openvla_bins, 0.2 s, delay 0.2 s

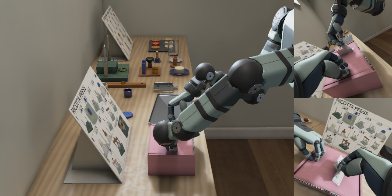R 106 89 1480, 0 100 -7, -97 2 24, 0, tips 13 38 102, 14 45 104, 3 46 107, -11 41 102. L 92 164 1409, 29 72 63, 23 59 -77, 5, tips 13 -31 104, 17 -49 105, 4 -49 105, -10 -46 101. Base. Camera 1638, -2 -92 -39

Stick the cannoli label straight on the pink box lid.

128 128 128 127 128 129 0 128 128 128 128 128 128 128 128 128 128 128 128 128 128 128 128 128 128 34 128 129 128 128 128 128 128 128 128 128 127 128 128 128 128
